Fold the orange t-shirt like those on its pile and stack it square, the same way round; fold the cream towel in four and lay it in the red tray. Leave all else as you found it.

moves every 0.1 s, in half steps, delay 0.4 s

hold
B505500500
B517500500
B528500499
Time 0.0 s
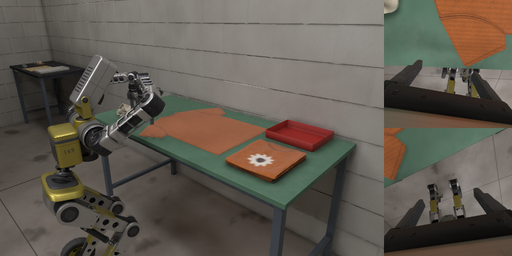C521 R441630614500600500554501416110e459587545 L413643695500600500555500416110e343600709

B530500499
B520500499
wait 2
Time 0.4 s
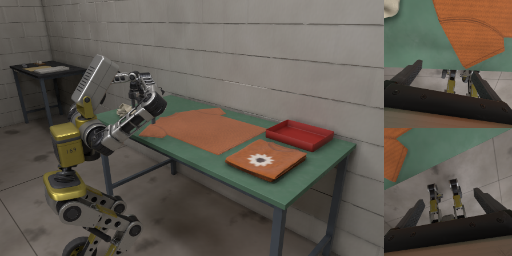C521 R444630616500600501554501416110e461587546 L416643697500600500555500416110e346600711

hold
hold
hold
R506502498500502500495 L499502498500502500495
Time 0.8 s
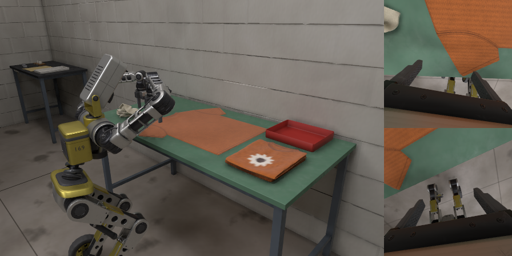C521 R451630620500600500554501416110e469587551 L423643701500600500554500416110e354600716

R532514496500516500500 L501508491500516500500
R563526495500530500495 L503516482500530500495
R578530494500536500500 L504520480500536500500
R580532494500536500495 L504520480500536500495
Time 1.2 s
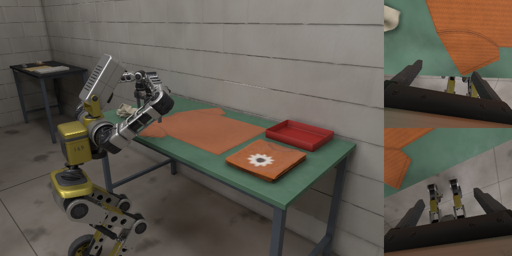C521 R450630620500600500554501416108e468587551 L423643701500600500554500416110e353600716

R577532492500536500500e510518484 L503520478500538500500
R579532492500538500495e507514489 L503520478500538500495
R578530494499538498500 L503518478500536500500
R578530494499536498495 L504518480500536500495
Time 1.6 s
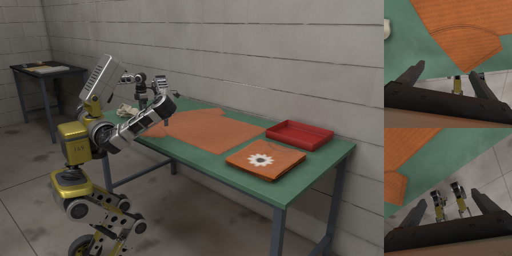C521 R463635618500600500535500406095e471591548 L423646698500600500535500406095e354601716

R579530492500536500500 L503520478500538500500
R579530492500538500495 L502520479500538500495e508502499
R578532494499538498500 L502520480500536500500
R578532494501536497495 L504518480500536500495
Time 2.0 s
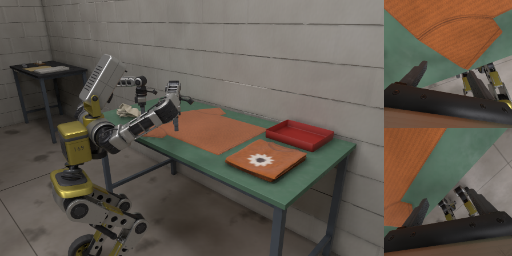C521 R480642617500600500508500400085e473595545 L424650693500600500508500400085e356603717

R578532494501536497500 L503520478500536500500
R579532492500536500495 L503520478500536500495
R578530494500536500500 L504520480498538501500
R578530494499538498495e507514529 L504518480498538501495
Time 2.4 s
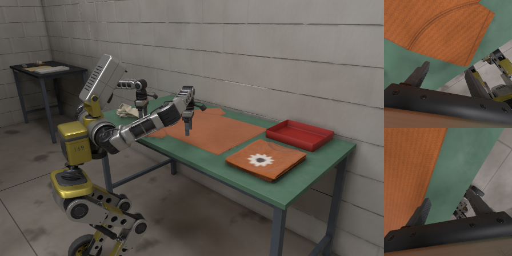C521 R497649615500600500480500402075e475599546 L424655688500600500481500402075e358604717

R578532494499536498500e507516536 L502518479500536500500
R577530492500536500495 L502520479500536500495
R577532492500536500500 L503520478500536500500e514502498
R574530495499534498500 L504518480500534500500
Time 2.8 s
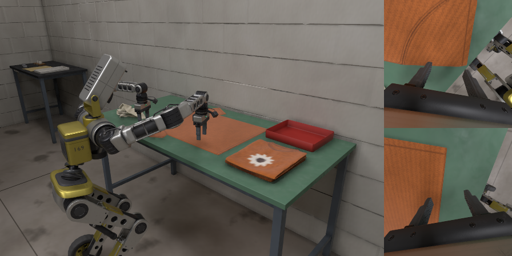C521 R514656613499600500454500411065e478604550 L425659684500600500454500411065e361606717

R546518498499522498500 L503510489500522500500
R515506500
L498500501
hold
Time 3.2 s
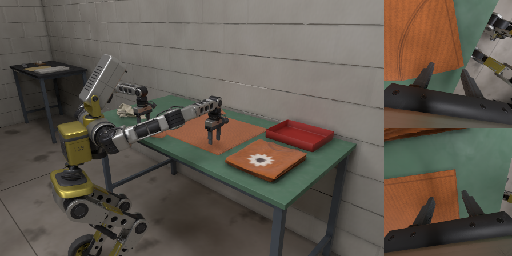C521 R531662612499600500432499427060e480609560 L426663679500600500432500427060e364607717

hold
hold
R506516494 L502516499
R511534488 L506534500
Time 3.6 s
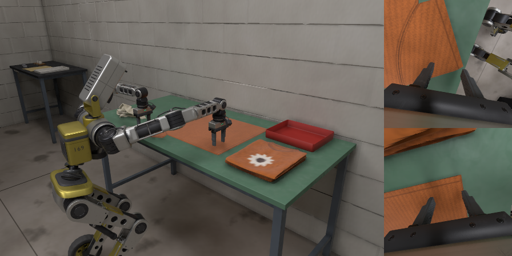C521 R535664611500600500427500431060e480612565 L426664678500600500427500432060e365608717

R514542483 L507542502
R512538484 L507538502
R507528489 L504528501
R503518497 L502518499
R500512500 L500512500
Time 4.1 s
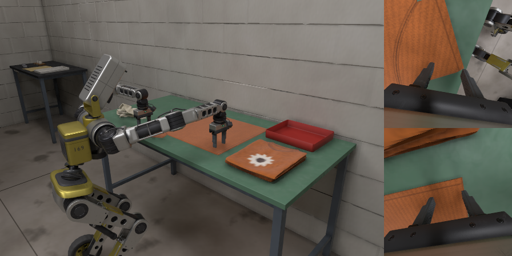C521 R536667610500600500427500431060e481613564 L427667678500600500427500431060e366609717

R500508500 L500510500
R500506500 L500506500
R500506500 L500506500
R500506500
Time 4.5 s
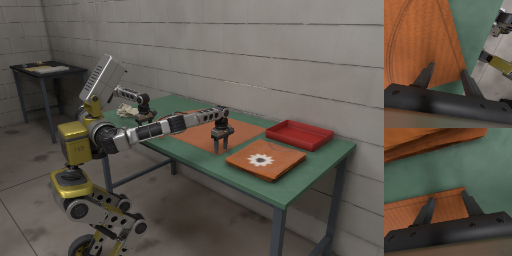C521 R538674608500600499427500431060e482616563 L428674678500600500427500431060e367612718

hold
hold
R500506500500500500490 L500506500500500500490
R500504500500500500490 L500506500500500500490
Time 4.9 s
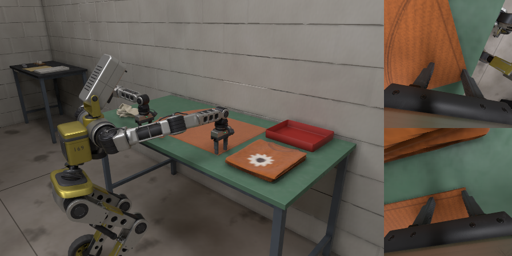C521 R538675608500600500427500431060e482617562 L428675678500600500427500431060e368612718

hold
hold
R500504500499500503494 L498504501500500500493
hold
hold
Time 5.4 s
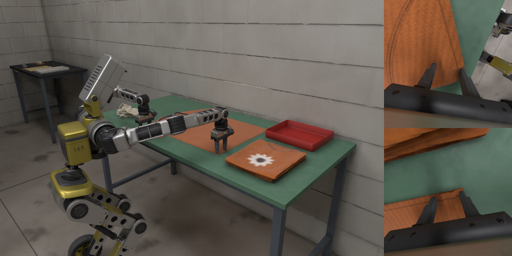C521 R538675608501600500427501431050e482617562 L428675678500600500427500431050e368613718

R500504500500500500500
R500504500500500500492 L501504502501500502493
hold
hold
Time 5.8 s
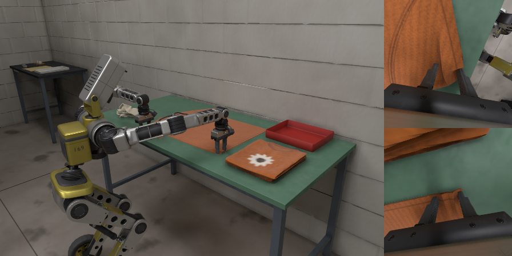C521 R538675608500600500427500431044e482617562 L427674678500600500427500431043e367613718

hold
R500504500500500500492 L500504500500500500492
hold
hold
hold
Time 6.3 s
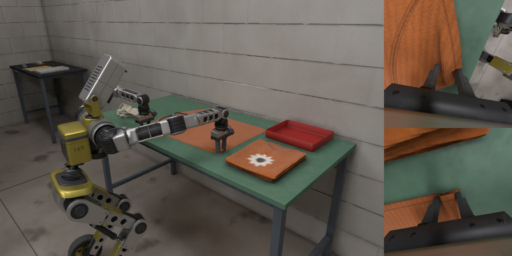C521 R538675608501600500427500431036e482617562 L427674678500600500427500431036e368613718

R500504500499500503493 L500504500500500500493
hold
hold
R498504501500500500500
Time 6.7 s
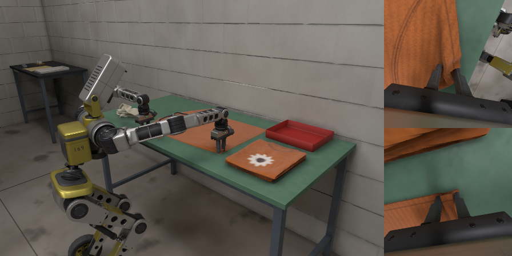C521 R538675608501600500427501431028e482617562 L428674678500600500427500432029e367613718

R498504501500500500492 L500504500500500500492
hold
hold
hold
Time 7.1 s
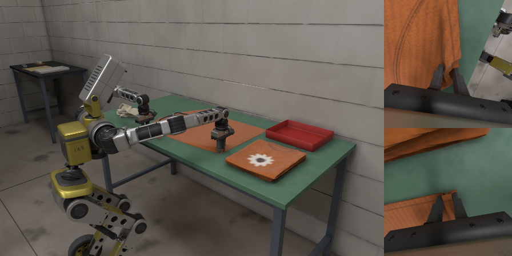C521 R538675608500600500427500431021e482617563 L428674678500600500427500432022e367613718

R499504498500500500494 L499504503501500502494
hold
L500504500500500500503
hold
L500504500500500500495
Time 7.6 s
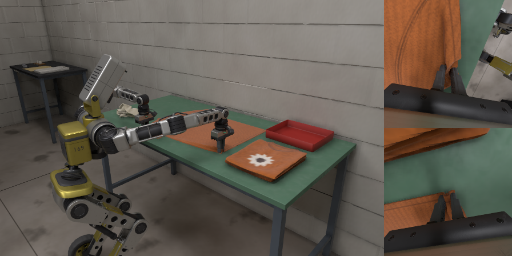C521 R538675608500600500427500431007e482617562 L428674678500600500427500432006e367613718

hold
hold
R500504500
hold
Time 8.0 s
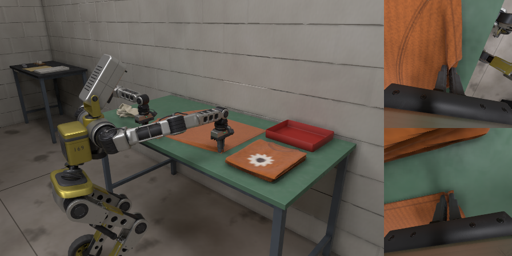C521 R538675608501600500427501431007e482617562 L428674678500600500427500432006e367613718

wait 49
R496488495 L494484495e497486497
R491474490 L489464491e494476494
R485470486 L486452488
R484476484 L486454488
R482484483 L485458486
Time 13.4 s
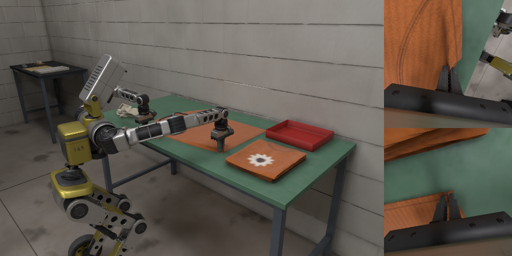C521 R537674608501600500427501431007e482617562 L427674678500600500427500432003e367613718

R479488481 L483462485
R478492478 L481464481
R476492476 L481464481
R473494473 L479466479
